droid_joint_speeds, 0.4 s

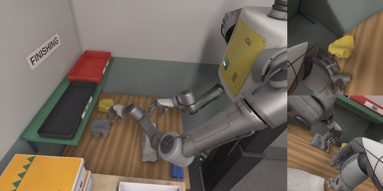R joints -24 15 -40 106 -56 -36 80, 391 -117 112, 37 16 -91, 92 -15 35, 26, tips 15 30 134, 25 72 135, 7 72 135, -11 72 131. L joints 38 11 -76 63 -14 -29 55, 633 -100 79, 34 -1 -94, -64 73 -24, 26, tips 15 -30 134, 25 -71 135, 6 -72 135, -11 -72 131. Torso joints 938. Base. Camera 437 574 885, 3 -75 -66, -100 -8 4

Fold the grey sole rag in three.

[0.00, 0.00, 0.00, 0.00, 0.00, 0.00, 0.00, 0.74, 0.000, 0.000, 0.000, 0.000, 0.000, 0.000, 0.000, 0.000, 0.000, 0.000, 0.000, 0.000, 0.18, -0.08, -0.19, -0.23, 0.24, 0.22, -0.18, 0.76, 0.000, 0.000, 0.000, 0.000, 0.000, 0.000, 0.000, 0.000, 0.000, 0.000, 0.000, 0.000, 0.000, 0.000, 0.000, 0.000]
